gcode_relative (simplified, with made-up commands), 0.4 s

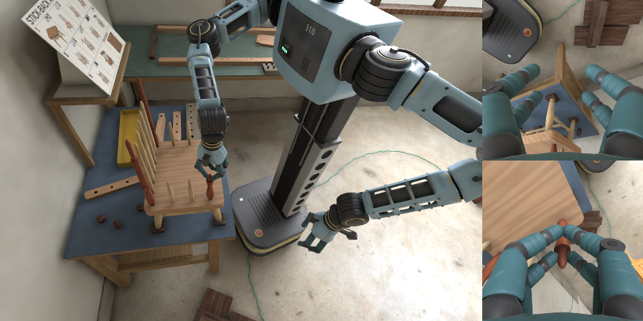R 415 95 961, 0 0 -100, -71 71 0, 0, tips 19 -6 131, 19 7 130, -19 12 131, -19 -13 131. L 198 381 864, 15 -15 -98, 71 71 0, 50, tips 19 33 131, 19 -33 131, -19 -33 131, -19 33 131. Base. Camera 580 531 1595, -33 -54 -77, -90 43 9

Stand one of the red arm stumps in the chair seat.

T1 G91 G1 X0.0 Y0.0 Z0.0 A0.0 B0.0 C0.0 S23.4
T1 M100 (thumb) 0.0 -17.0 2.0
T1 M100 (index) 0.0 17.0 2.1
T1 M100 (middle) 0.0 16.7 2.5
T1 M100 (ring) 0.0 -14.7 2.2
T2 G91 G1 X0.0 Y0.0 Z0.0 A0.0 B0.0 C0.0 S49.5
